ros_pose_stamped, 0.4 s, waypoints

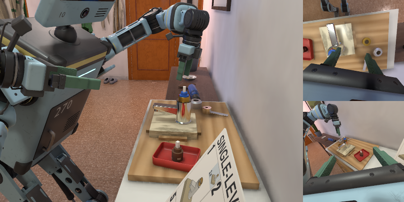R 329 -264 325, 56 78 -29, 81 -58 1, 110. L 475 218 217, -19 2 -98, 19 98 -2, 71. Base. Camera 621 -723 470, -26 90 -36, 96 28 -1
right_pose: {position: {x: 0.3290, y: -0.2636, z: 0.3250}, orientation: {x: -0.714, y: -0.368, z: -0.531, w: 0.270}}
right_gripper: {position: 0.1100}
left_pose: {position: {x: 0.4746, y: 0.2175, z: 0.2171}, orientation: {x: -0.095, y: -0.991, z: 0.000, w: 0.095}}
left_gripper: {position: 0.0710}
base: {forward: 0.0000, left: 0.0000, turn_left: 0.000}

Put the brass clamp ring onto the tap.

right_pose: {position: {x: 0.3291, y: -0.2635, z: 0.3247}, orientation: {x: -0.714, y: -0.368, z: -0.531, w: 0.270}}
left_pose: {position: {x: 0.4632, y: 0.2617, z: 0.1754}, orientation: {x: -0.237, y: -0.970, z: -0.005, w: 0.052}}
base: {forward: 0.0000, left: -0.0001, turn_left: 0.000}
